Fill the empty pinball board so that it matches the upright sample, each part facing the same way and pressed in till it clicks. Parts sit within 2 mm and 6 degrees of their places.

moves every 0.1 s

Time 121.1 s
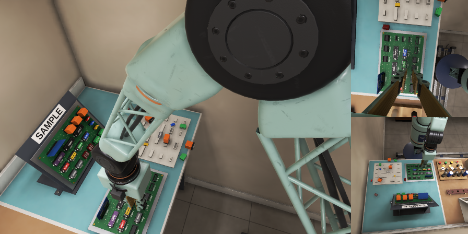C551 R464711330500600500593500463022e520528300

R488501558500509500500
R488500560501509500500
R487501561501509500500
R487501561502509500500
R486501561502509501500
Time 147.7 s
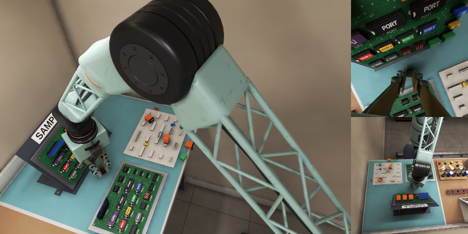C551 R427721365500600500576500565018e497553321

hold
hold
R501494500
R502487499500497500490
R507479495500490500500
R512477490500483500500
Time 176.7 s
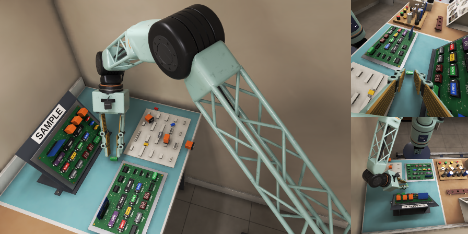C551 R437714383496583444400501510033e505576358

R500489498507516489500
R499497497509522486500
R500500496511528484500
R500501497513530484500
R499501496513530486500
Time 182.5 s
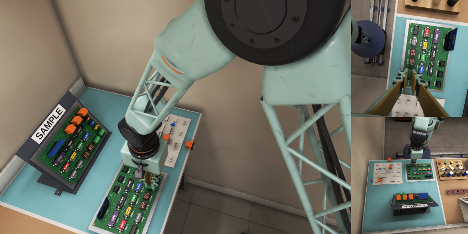C551 R476714347500600501405500532011e525528310

R499502500
R499503501499499500500
R499503501
R500502500
R500503499
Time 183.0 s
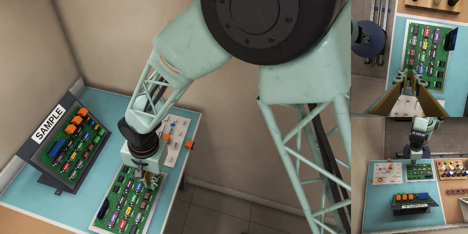C551 R476715348500600499405500531011e525529311

R501503500
R500503500
R500503500
R500504500
R500504500
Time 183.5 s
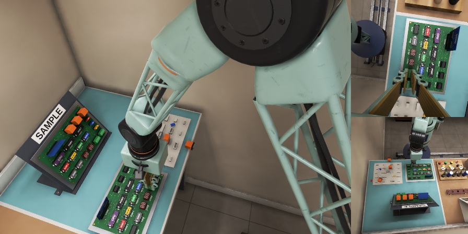C551 R476716347500600500405500531011e524530312

R500505500
R500507500
R500509500
R500510500
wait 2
R500512500
R500513500
hold
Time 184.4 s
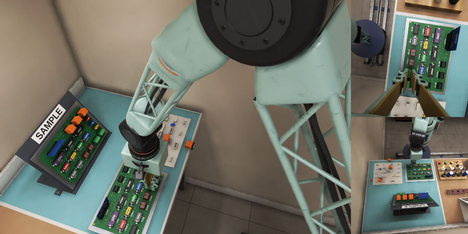C551 R476717347500600500405500531011e524530312

hold
R500506500
R500501500500500499510
R500500500500500500506
hold
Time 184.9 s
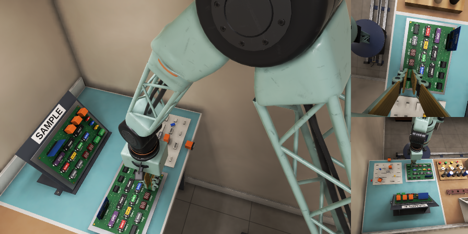C551 R476717347500600500405500531018e524530312

hold
hold
R500495500
R500491501
R499487506
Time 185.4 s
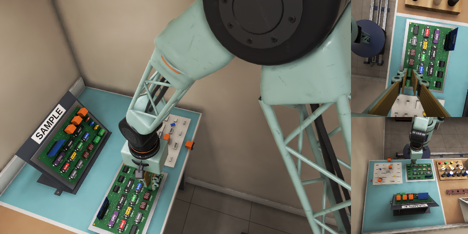C551 R476714348499600500405499531018e525529311

R497487513500500499509
R495491525
R493497538501499500500
R492501549501498500500
R491501553501498500500
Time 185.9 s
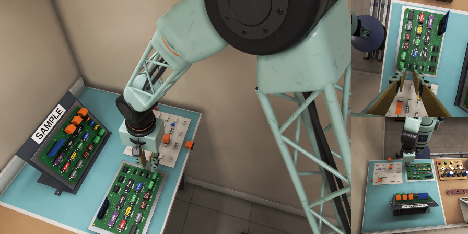C551 R473711367500600500404500529027e526531318

R490502556502498500500
R490502556
R491505551503499500500
R492508544503498500500
R494508531
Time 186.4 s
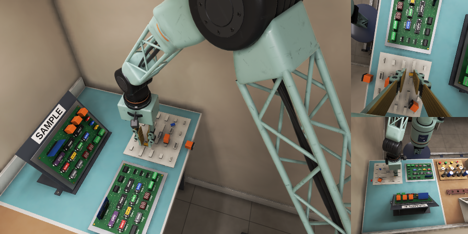C551 R468713394501600501403501526027e523541334

R497506519
R499503508
hold
hold
hold
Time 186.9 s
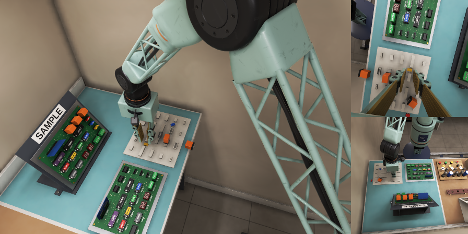C551 R468714397501600502403500526027e523543336

hold
hold
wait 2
R500506500500499500500
R500512500
R500515500500499500500
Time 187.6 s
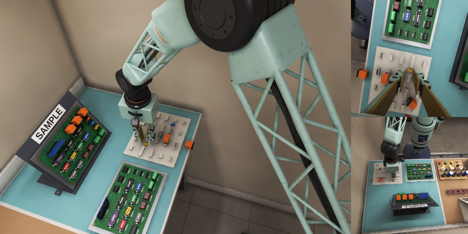C551 R468717397501600503403500525027e522544337

R501513500
R500509500
R500504500
R500500500
R500500500501500500489
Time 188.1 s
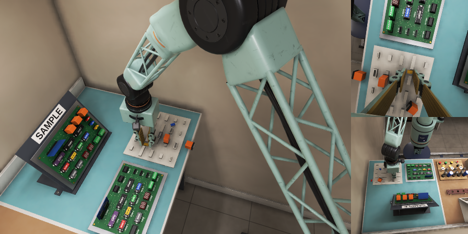C551 R468721397500600503403500524027e520546339

hold
R500500500500500500500
hold
hold
hold
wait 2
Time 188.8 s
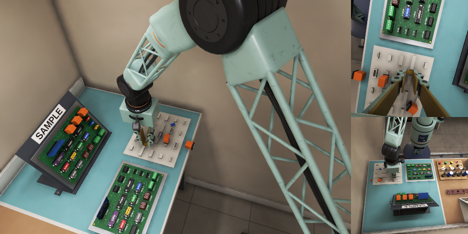C551 R468721397500600503403500524019e520546339

R500496500
R499492499
R497487493500502500500
R495488487500503500500
R493495482500504500500
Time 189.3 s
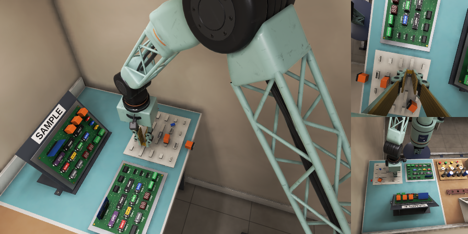C551 R467716393500600503404499527019e521543335

R491504481500504500500
R493507485499503499500
R497506492
R499504498
R500502500
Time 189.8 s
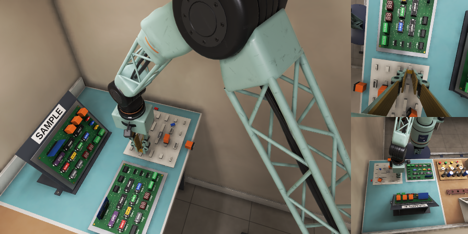C551 R464719388501600503405500531019e518544333

R500501500500500501500
hold
hold
hold
R500500500500500500510
R500500500500500500506
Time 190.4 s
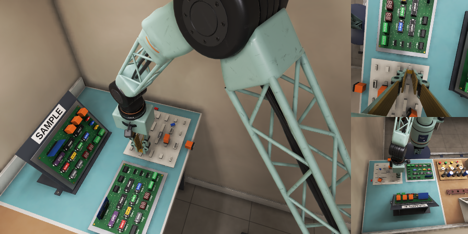C551 R464719388501600503405500531019e518544333

hold
hold
hold
hold
R500498500
R500493500500501500500
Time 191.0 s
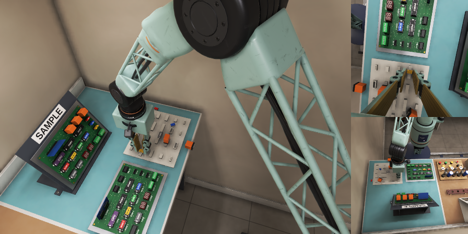C551 R464719388501600503405500531025e518544333

R500490500501505500500
R500490499503510499500
R499493499505516499500
R499496498507521500500
R500499498508523500500
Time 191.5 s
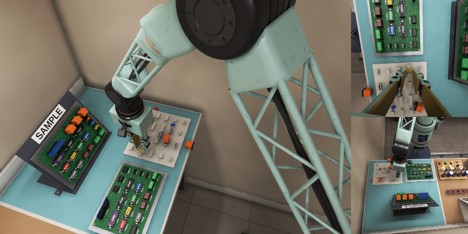C551 R464714387502600509415497552025e519540328

R500499498508523500500
R499499499508523501500
R499499498508523502500
R499500498509523502500
R500500499509523502500
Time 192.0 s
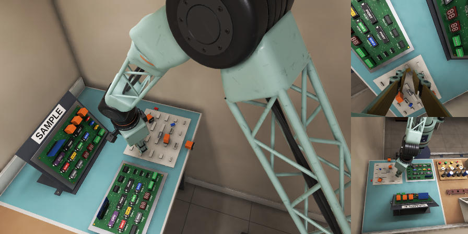C551 R464714387507597522445485582025e515539322

R499499498509522503500
R500499498509522504500
R500499498509522505500
R500500499510523505500
R499500499510522506500
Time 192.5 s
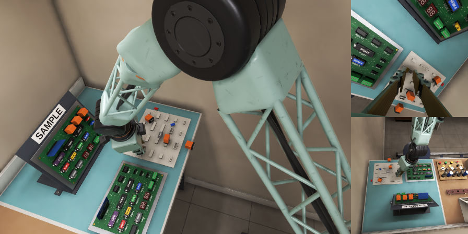C551 R464714386511593535485467593025e511539317

R499500498510522506500
R500499498510522507500
R499500498510522508500
R500500499511521508500
R500500499511521509500
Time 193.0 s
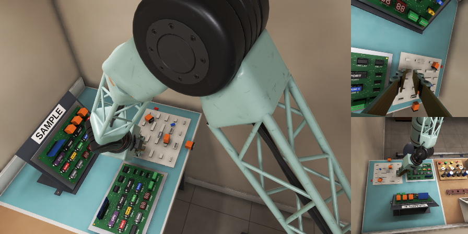C551 R463713385515587546528451583025e506541312

R499500498511522510500
R500500498512522510500
R499501498512521511500
R499500498513521512500
R500499499513521513500
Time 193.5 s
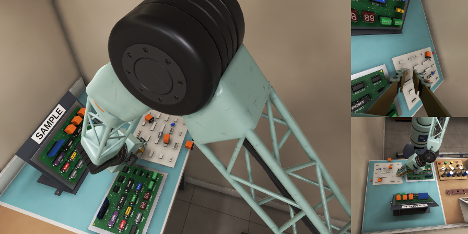C551 R463713384519579558567446551025e499544308

R499501498513521514500
R500500499514521515500
R499500498515520515500
R500500498515520516500
R500501499515520518500
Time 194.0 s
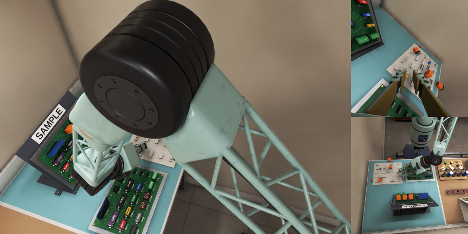C551 R463713383523568569592462507025e491550304

R500501499515520518500
R500500499515518518500
R499501499515516517500
R500500499511512513500
R499500499507507508500
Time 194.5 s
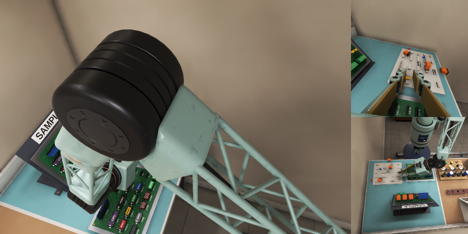C551 R462714383526557578596496471025e483556301

R500500500504503504500
hold
hold
hold
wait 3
R500505500
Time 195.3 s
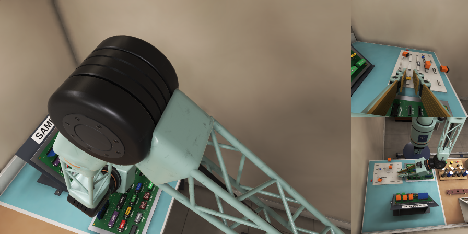C551 R462714383526555579595500469025e482558300

R499511500
R499514500
R500513499
R500509500500499500500
R500504500
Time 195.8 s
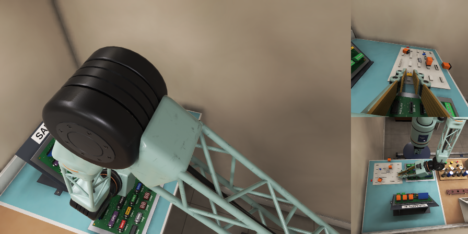C551 R462720383526555580595500469025e478562301

R500501500
hold
R500500500500500500491
hold
hold
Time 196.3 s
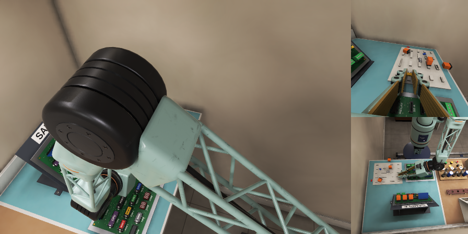C551 R462720383526555580595500469019e478562301

hold
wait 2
R500495500
R500489499498500499490
R501485497494498495500
R501485495490496490500
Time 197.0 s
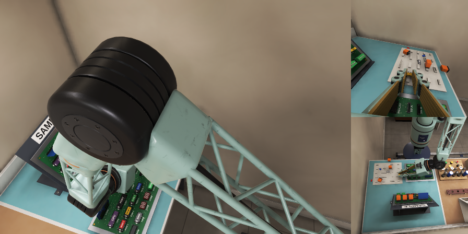C551 R462715382527558577596493472018e481558301

R502490492486495486500
R502496491484494484500
R502499491482493484500
R502499491481492485500
R502499491481491486500
